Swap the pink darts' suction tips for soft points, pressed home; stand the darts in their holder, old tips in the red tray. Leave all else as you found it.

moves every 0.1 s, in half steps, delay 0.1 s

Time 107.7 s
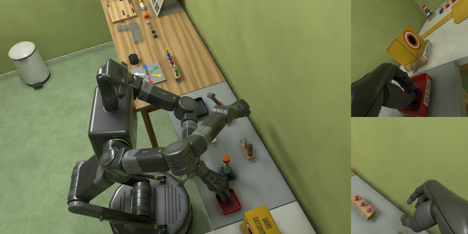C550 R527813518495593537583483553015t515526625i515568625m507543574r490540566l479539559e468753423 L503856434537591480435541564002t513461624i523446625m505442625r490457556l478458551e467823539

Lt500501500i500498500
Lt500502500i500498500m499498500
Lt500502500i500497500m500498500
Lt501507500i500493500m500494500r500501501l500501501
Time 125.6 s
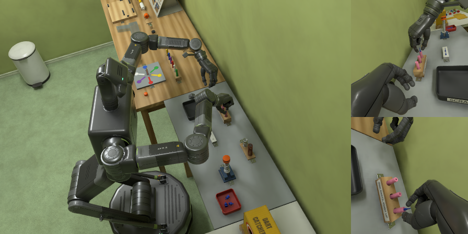C550 R516846551527596490555494583005t515533624i516561625m506544574r490541566l479539559e480791457 L497846600491591459426522564020t515470624i524435626m506436625r490460566l479461560e410796641

hold
hold
Rt500506500i500495500
hold
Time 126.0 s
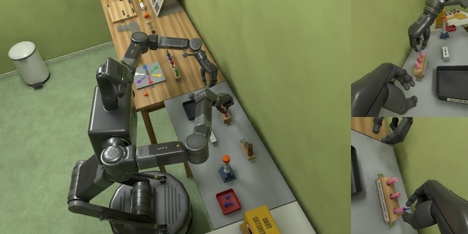C550 R516845551526596490555494583005t515533624i516561625m506544574r490541566l479539559e480791457 L497846600491591459426522564020t515470624i524435626m506436625r490460566l479461560e410796641

Rt500506500i500495500
Rt500505500i501494500
Rt500505500i501495500
Rt500502499i500497499
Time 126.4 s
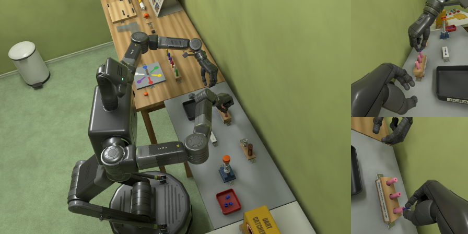C550 R516845551527596490555494583000t515539625i516556626m506544574r490541566l479539559e480791457 L497846600491591459426522564020t515470624i524435626m506436625r490460566l479461560e410796641

Rm500500499r500500499l500500499
Rm500500498
Rt501502499r500500498
Rm500500498l501500499
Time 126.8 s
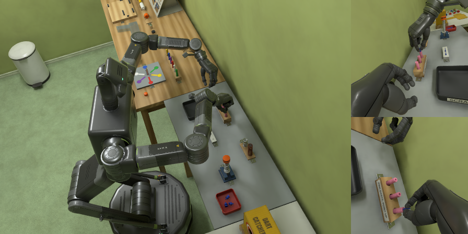C550 R516845551527596490555494583000t515539624i516554626m506544573r490541565l478539559e480791457 L497846600491591459426522564020t515470624i524435626m506436625r490460566l479461560e410796641

R498496498
hold
hold
hold
